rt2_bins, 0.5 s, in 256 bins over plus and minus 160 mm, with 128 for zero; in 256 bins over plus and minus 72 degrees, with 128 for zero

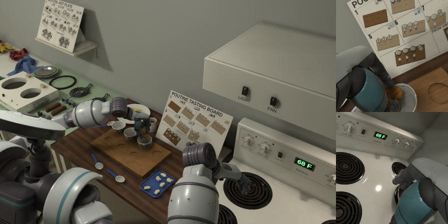R 341 -639 327, -1 0 -100, 63 -78 0, 119, tips 21 -14 152, 30 130 154, 6 130 155. L 746 -77 115, -4 -12 -99, -97 26 1, 13, tips 22 -34 153, 23 -82 154, 9 -54 85. Camera -456 -780 1248, 74 34 -58, 41 -91 -1

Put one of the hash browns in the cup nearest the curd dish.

0 128 128 128 128 128 128 0 128 128 128 128 128 128 128 128 128 127 127 105 136 131 134 255 128 128 128 128 128 128 128 128 128
